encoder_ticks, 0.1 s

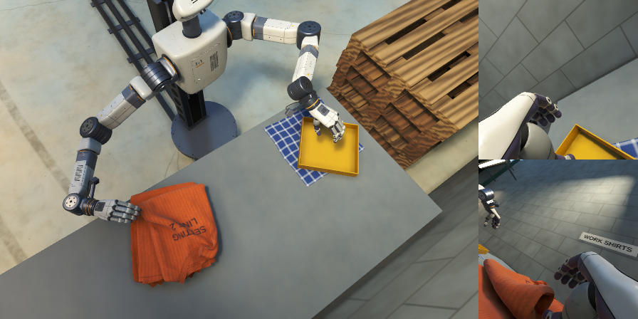R joints 156 112 -139 62 162 -77 -88, 437 -623 921, 69 52 -50, 40 30 87, 50, tips 15 14 124, 21 79 125, 4 80 125, -13 79 121, -27 82 109. L joints 101 28 -88 87 41 -74 72, 728 113 1002, 42 5 -91, -90 -12 -42, 60, tips 15 -9 124, 21 -84 125, 4 -84 125, -12 -85 122, -28 -87 109. Torso joints 529. Base. Camera 881 -526 2006, -28 29 -91, 68 73 2
3824,3323,463,2756,3888,1174,1046,50,15,14,124,21,79,125,4,80,125,-13,79,121,-27,82,109,3195,2370,1049,3039,2520,1210,2866,60,15,-9,124,21,-84,125,4,-84,125,-12,-85,122,-28,-87,109,529,0,0,2048

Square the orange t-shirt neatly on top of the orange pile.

3848,3327,445,2766,3876,1187,1050,50,15,14,124,21,79,125,4,80,125,-13,79,121,-27,82,109,3194,2371,1049,3040,2519,1210,2867,60,15,-9,124,21,-84,125,4,-84,125,-12,-85,122,-28,-87,109,530,0,0,2048
